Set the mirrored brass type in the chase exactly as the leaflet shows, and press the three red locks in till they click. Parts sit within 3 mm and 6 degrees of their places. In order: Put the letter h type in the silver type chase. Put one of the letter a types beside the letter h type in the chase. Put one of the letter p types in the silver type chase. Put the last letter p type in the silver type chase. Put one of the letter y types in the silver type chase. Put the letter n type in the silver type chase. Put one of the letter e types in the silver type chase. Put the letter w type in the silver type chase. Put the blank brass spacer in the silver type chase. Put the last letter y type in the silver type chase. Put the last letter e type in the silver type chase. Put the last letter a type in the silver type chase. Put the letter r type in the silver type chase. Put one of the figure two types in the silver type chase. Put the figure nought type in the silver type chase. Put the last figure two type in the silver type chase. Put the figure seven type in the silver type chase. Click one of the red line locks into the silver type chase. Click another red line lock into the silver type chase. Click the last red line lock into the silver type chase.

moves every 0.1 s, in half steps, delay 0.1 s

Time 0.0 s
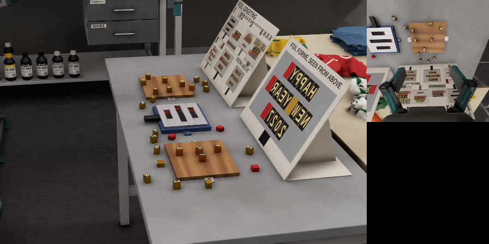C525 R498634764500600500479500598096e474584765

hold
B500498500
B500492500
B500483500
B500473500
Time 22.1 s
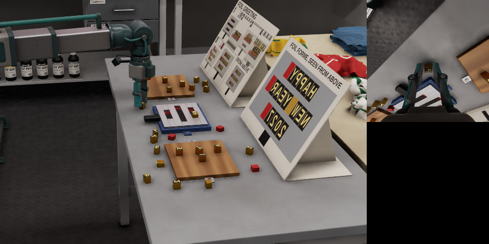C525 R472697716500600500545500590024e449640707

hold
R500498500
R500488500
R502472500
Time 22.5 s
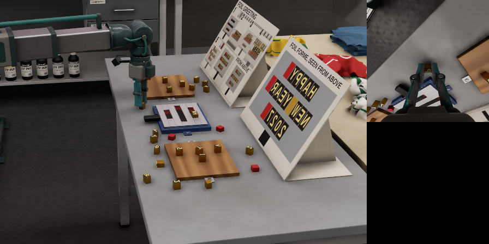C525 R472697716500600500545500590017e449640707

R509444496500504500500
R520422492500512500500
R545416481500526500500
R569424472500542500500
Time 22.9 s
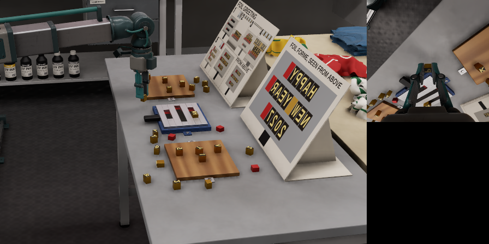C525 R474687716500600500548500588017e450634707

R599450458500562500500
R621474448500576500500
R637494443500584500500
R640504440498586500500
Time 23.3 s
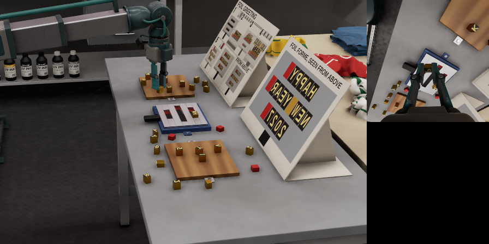C525 R490679709500600500575500566017e464625702

R626520445498578500500
R606536455498566500500
R574550469500546498500
R545552481500528498500
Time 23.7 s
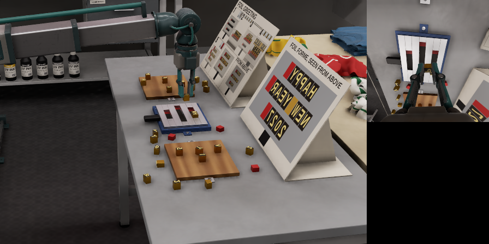C525 R511683700499600500596501528017e485627695

R519542490500514498500
R507530495
R502516500
R500508500
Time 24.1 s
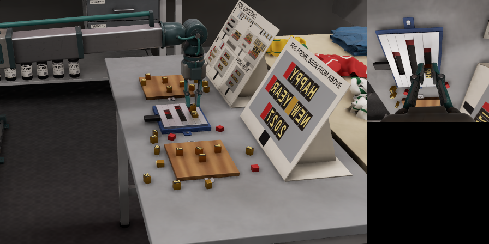C525 R515690698500600500598500519017e490634693

hold
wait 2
R500502500
R501504496
R501506494
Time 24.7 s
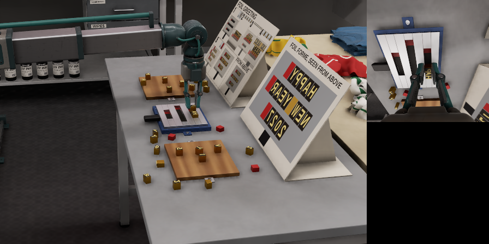C525 R515691698500600500598500519017e490635693

R501508494
R500510498
R500512498
R500512498
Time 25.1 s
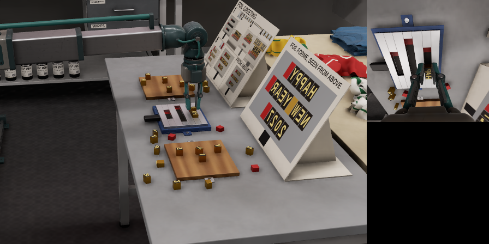C525 R515692697500600500598500519017e490636692

R500510498
R500506498
hold
R500502500500500500510
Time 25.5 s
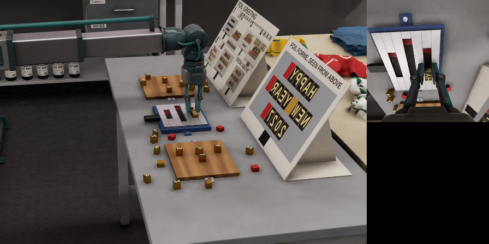C525 R515694697500600500598500519017e490637692

R500500500
hold
hold
hold
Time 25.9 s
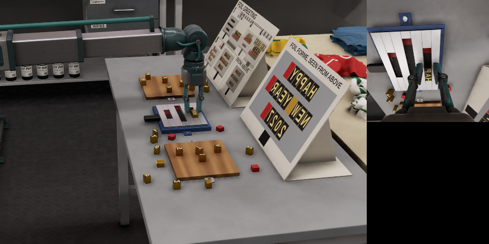C525 R515694697500600500598500519027e490637692

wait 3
R500488500
R500472502500498500500
R500444508500490500500
R504422521500480500500
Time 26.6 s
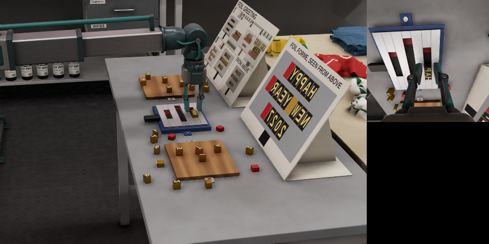C525 R515692697500600500598500519027e490636692

R507418542500460500500
R511430562500440500500
R514458581500420500500
R517478592500408500500
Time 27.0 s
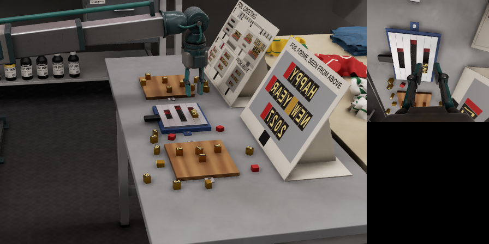C525 R516680703500600500593500538027e491625697

R518494598500402500500
R518498600500400500500
R518500600500400500500
R518500600500400500500
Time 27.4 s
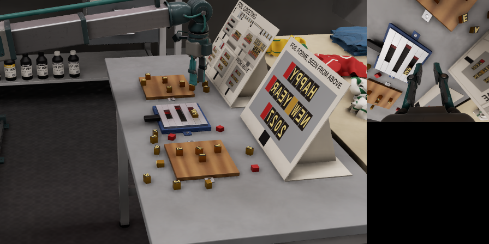C525 R519677718500600500560500580027e495622711

R518502600500400500500
R517502602500400500500
R517500602500400500500
R517500602500400500500
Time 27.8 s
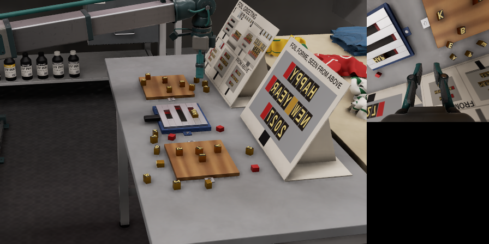C525 R521677735500600500507500600027e498622726

R518500600500400500500
R518500600500400500500
R518504600500400500500
R518512598502404500500
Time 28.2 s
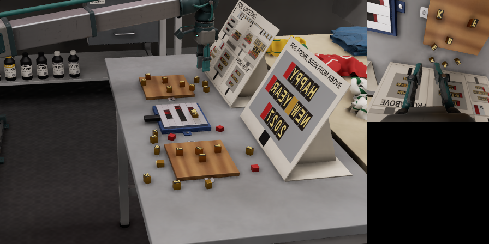C525 R524677752500600500451500587027e502622742

R516526581502420500500
R511538562500438500500
R507548546500452500500
R506556532500466500500
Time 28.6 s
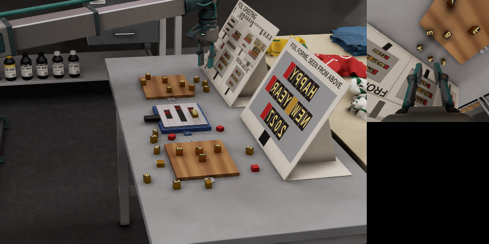C525 R527681766500600500416500554027e505625755

R504560519500478500500
R502550511
R501532504
R500518502
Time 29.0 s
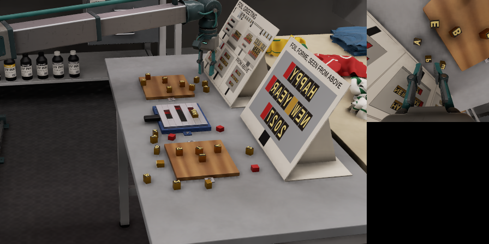C525 R528690770500600500408500540027e506634759

R500510500
hold
hold
hold
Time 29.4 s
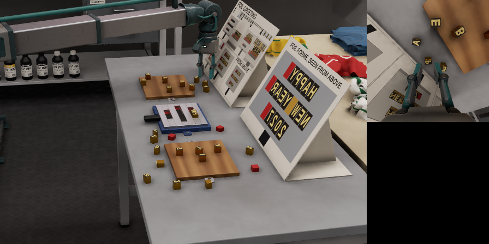C525 R528692771500600500408500540027e506636759

R498510500
R498518500
R498524500
R500522502
R500516500
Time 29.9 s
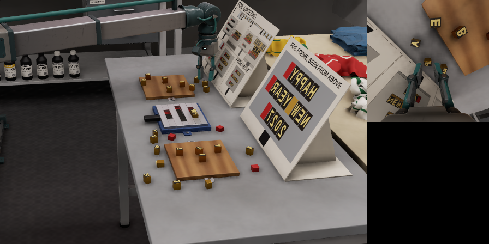C525 R528695770500600500408500540027e506638759

R500510500500502500480
R500506500
hold
hold
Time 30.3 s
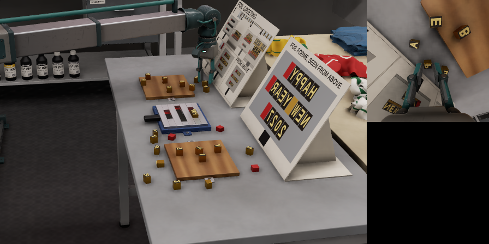C525 R528697770500600500408500540027e506640759

hold
hold
R500498500
R500486500
R498468498500498500500
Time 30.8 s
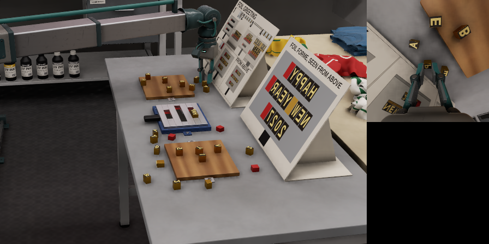C525 R528697771500600500409500541017e506640759

R497438487500496500500
R494414470500492500500
R489410438500484500500
R481424406500476500500
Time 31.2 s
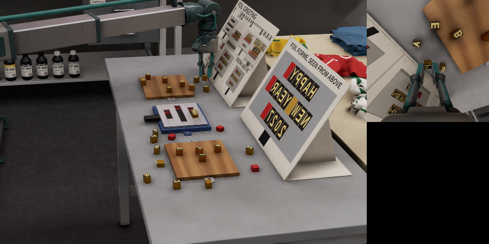C525 R527689769500600500408500539017e505633757

R474452372500468500500
R470478351500464500500
R468492340500460500500
R467498336500458500500
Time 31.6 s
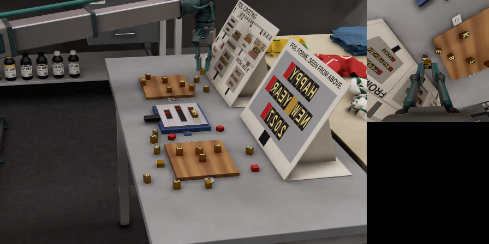C525 R524679750500600500403500523017e501624740

R466500333500458500500
R466504333500458500500
R468516344500460500500
R473532359498464502500
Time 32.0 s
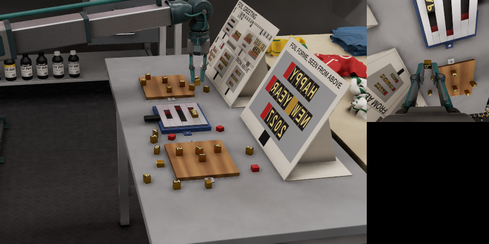C525 R519679726500600501400500502017e494624715

R479550397498474502500
R487560434498482500500
R494552468
R499536487
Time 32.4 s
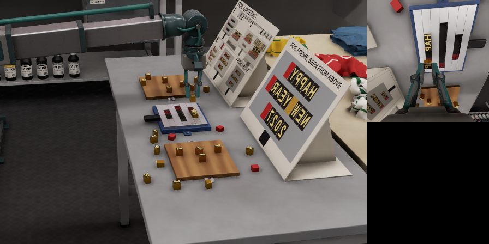C525 R514685704500600500402500482017e490630698

R499518496
R500508500
R500504500
hold
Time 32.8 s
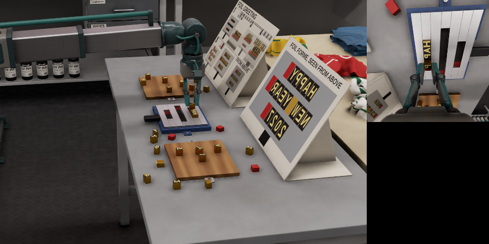C525 R514690702500600500402500481017e489634696

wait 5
R500502498
R501504496
R501508496
R501510496
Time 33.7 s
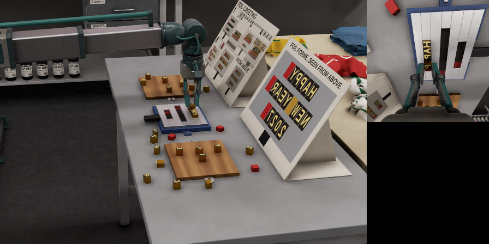C525 R514691702500600500402500481017e489635696

R500512498
R500512498
R500512498
R500510498
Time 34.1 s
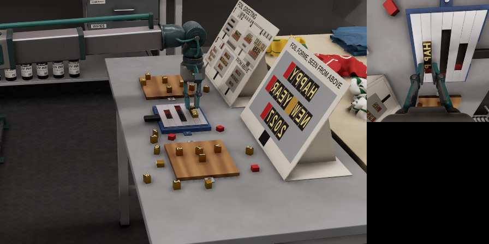C525 R514693701500600500402500481017e490636696

R500506498
hold
R500502498500500500510
hold
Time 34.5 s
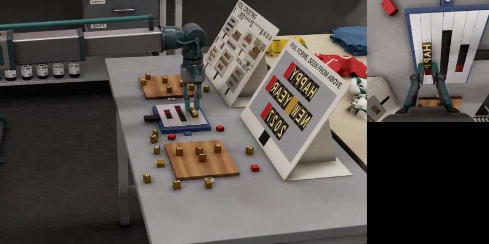C525 R514694701500600500402500481017e490637695

hold
R500500500
hold
hold
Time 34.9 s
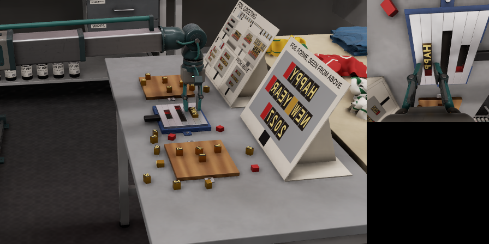C525 R514694701500600500402500481027e490638695

hold
hold
R500486500
R501470496500502500500
R501442484500506500500
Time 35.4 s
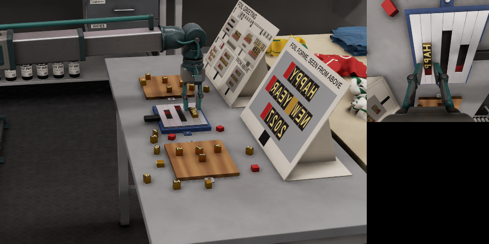C525 R514693701500600500402500481027e490637695

R501422465500512500500
R504424431500526500500
R507438399500538500500
R510464367500550500500
